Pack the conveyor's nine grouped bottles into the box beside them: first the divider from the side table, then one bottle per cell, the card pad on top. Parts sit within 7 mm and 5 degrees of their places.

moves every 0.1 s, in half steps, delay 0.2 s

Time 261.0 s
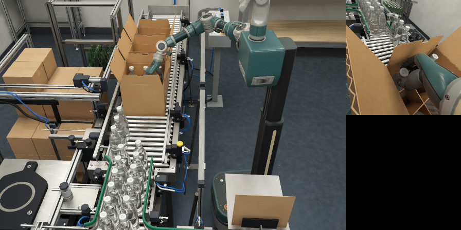C541 R467803669521594473420500440031t516524624i521570626m503571625r487569622l472571609e550732719

hold
R503480497
R503458497
R501428498
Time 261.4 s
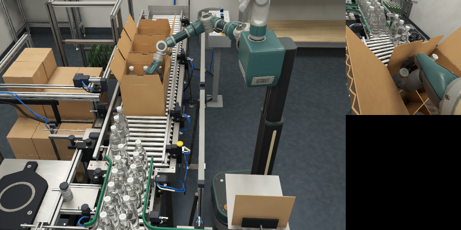C541 R468803669521594473420500440036t515521624i522572626m504572625r487573622l472575609e550732719

R501406498
R500390497
R498386493500502500500t500499501m500501501
R490392484500512500500e503466505
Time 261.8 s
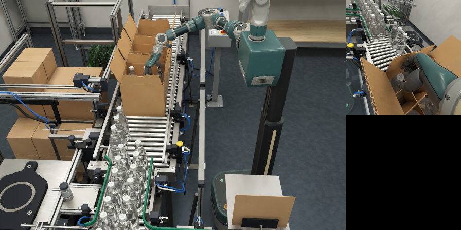C541 R467788669520594473420500440036t515521624i522572626m504572625r487573622l472575609e552727721

R480404471497524500500i499501499m500501500r500501500l501501500
R472432459496532502500i499501500
R468462453496536502500t500499500i500502500m500501500r500502500l500502500
R468486451494538501500m500501500
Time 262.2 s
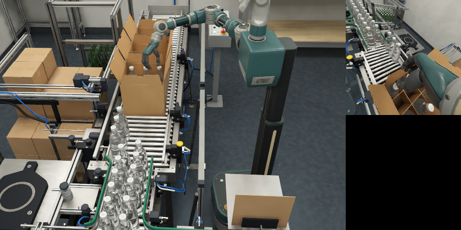C541 R465769667518594471415499447038t515520625i521572625m504573626r487573622l472575609e553721722

R468494451494540501500t500498500i500501500m500502500
R470500452496540502500i500501500m500501500l500501500
R470504452496538502500i500501500m500501500r500501500
R470506452496538502500
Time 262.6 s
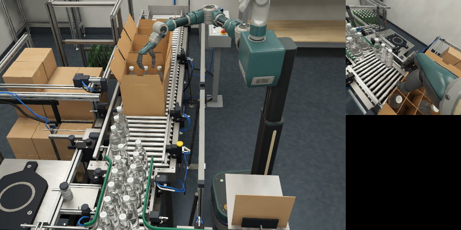C541 R457765656507593463403498474041t515519625i521574625m504575625r487575622l472577609e550720720

R470510452496540502500i500501500m500501500l500501500
R471512453496540502500
R471514453496540502500t500499500r500501500
R471514453496540502500e454512465
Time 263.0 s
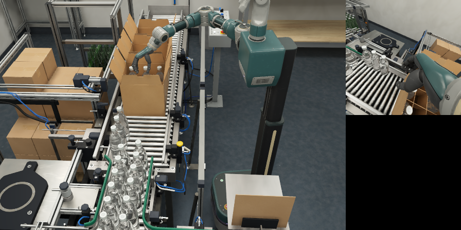C541 R450766648498592461400496498042t515518625i521575625m504575625r487576622l472578609e543721717

R473518454496540502500e452514461
R472520456497538500500e452514458
R473524457497538500500e450522451
R472524456496540502500e453520451
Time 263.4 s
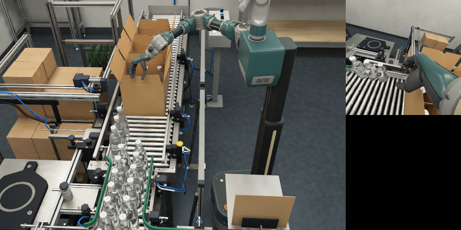C541 R443770638484590460404496529043t515518625i521576625m504576625r487577622l472578609e535723710

R473526457496540502500e452528442
R473526457496540502500e453526438
R474526456496540502500
R473528454496540502500
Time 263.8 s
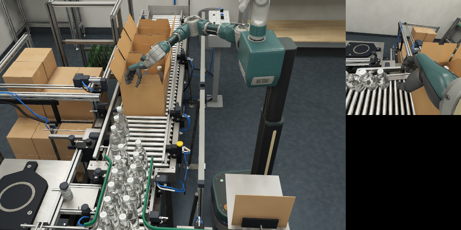C541 R436775630474589463416497554043t515518625i521576625m504576625r487577622l472578609e525727700

R472528456496538502500
R473528454496538502500
R471532453497538503500
R465540448499536502500e466524397
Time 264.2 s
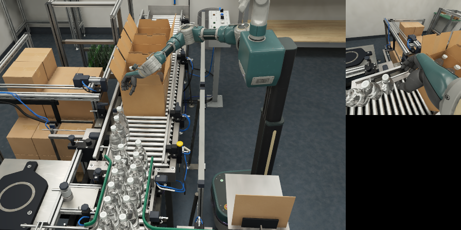C541 R429781622463588469433499575043t515518625i521576625m504576625r487577622l472578609e516733686

R463550447497532500500e469526389
R470546455499522502500e483522411
R480538468e493516440
R491518485e497508469
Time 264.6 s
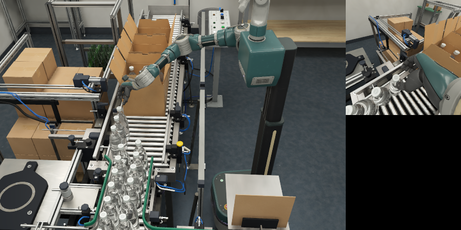C541 R422790612457587477453500588043t515518625i521576625m504576625r487577622l472578609e509738666

hold
hold
R503500497500500500500
hold
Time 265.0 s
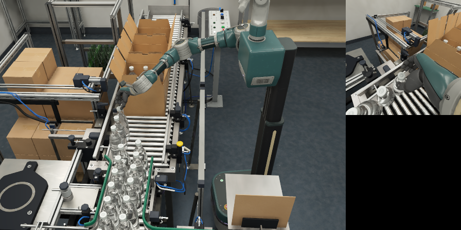C541 R420793609456587478455500589043t515518625i521576625m504576625r487577622l472578609e508740658

hold
R500512500
R497526503t500501500i500499500m500499500r500499500l500499500
R497538503
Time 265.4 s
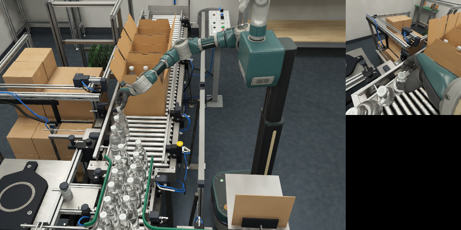C541 R419794609456587478455500589043t515518625i521576625m504576625r487577622l472578609e508740658

R499538502499500502500t500504500i500497500m500497500r500497500l500498500
R502534501t501505499m500499500r500497500l500497500
R503526500t501511498i500495499m500497499
R503512500t500501500i500499500m500499500
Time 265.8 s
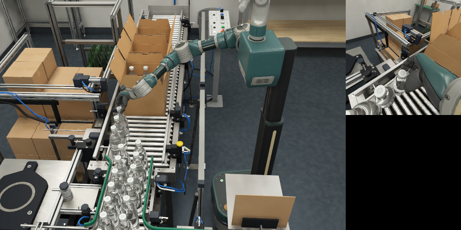C541 R418802610455587477455500589039t515520625i521574625m504574625r487575622l472577609e509744656

Rm500499500
R503500497
Rt500502500i500498500m500498500r500496500l500497500
Rt500508500i500492500m500492500r500491500l500492500
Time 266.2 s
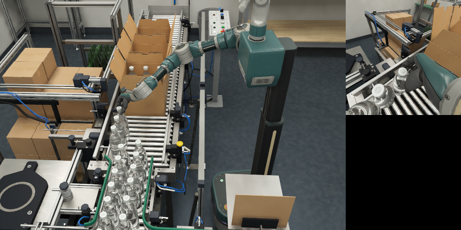C541 R418804610455586477455500589034t515523624i521572625m504573625r487573622l472575609e509745656

Rt500511500i500488500m500488500r500488500l500488500
Rt500502500i500497500m500498500r500496500l500496500
Rt501506497i500498498m500502499
Rt502521492i499492496m500500498
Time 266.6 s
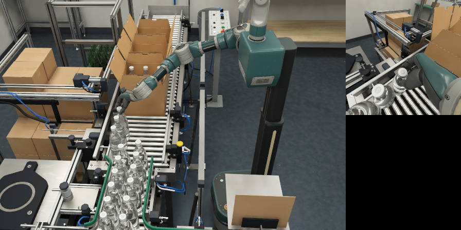C541 R418804610455586477455500589021t515529625i521565626m504565626r487563622l472565609e509746655

Rt504532485i499484494m500494497
Ri499481494m500492497
Rt504529487i499478493m501488496r500498500l500497500
Ri499478492r500497500
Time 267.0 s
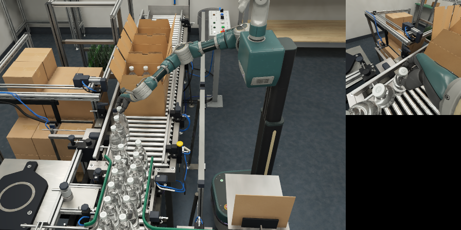C541 R418805610455587477455500589018t515534622i521567625m504568625r487565622l472567609e509746655

Ri499477492m501487496l500497500
Rt504530486i500478492
hold
hold
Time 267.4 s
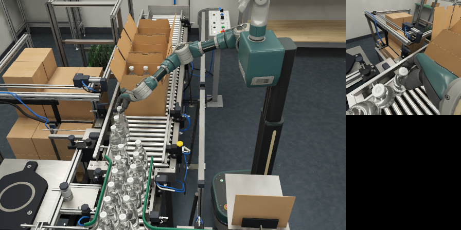C541 R418805610455587477455500589017t515534623i520566625m504567625r487562622l472564609e509746655

hold
hold
R503494500
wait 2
R503488500
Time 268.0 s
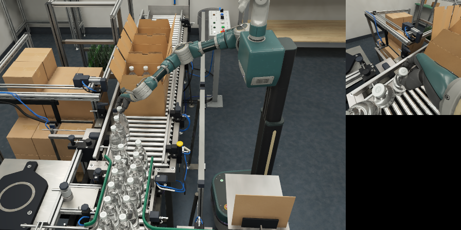C541 R418805610455587477455500589017t514534623i522566625m504567625r487562622l472564609e509746655

R503482500t506530486
R503468497
R503454497
R504436498e490468510
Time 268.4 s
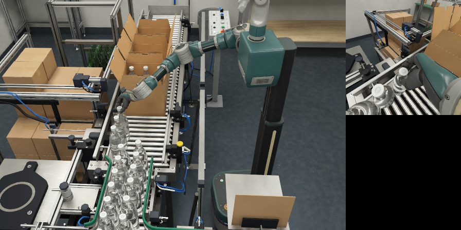C541 R418804610456587477455501589017t513534623i522566625m504567625r487562622l472564609e509745656

R504418501e487460513
R504400501e487458513
R503392500e488454511
R501384498t508530486m501487494e488446508
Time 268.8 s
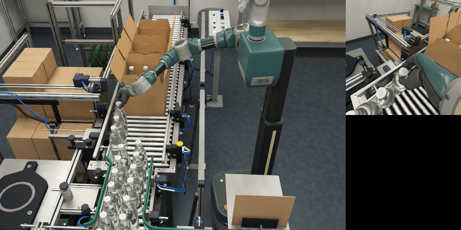C541 R418793610455587477455500589017t513534623i522565625m504567625r487562622l472564609e508740659

R503376497e487444503
R504372498e490444502
R503372503e492442501
R504376508502502501500e494442501
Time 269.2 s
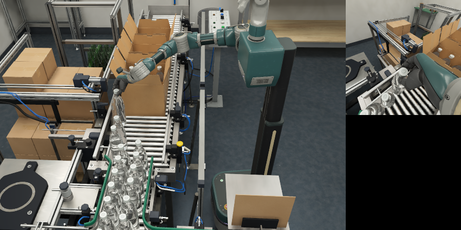C541 R418775610455587477455500589017t514534623i522565625m504567625r487562622l472564609e506730661

R505376512e497440503
R506382521500502503500e499448507
R509384530500502503500e504448517
R513398544500504503500e507452524
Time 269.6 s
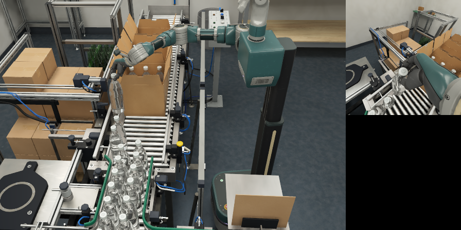C541 R419748612455587478456500590017t516534623i522565625m504567624r487562622l472564609e505718663

R514404558502504504500
R517420574502504504500
R518432585502504504500
R522450596502506507500
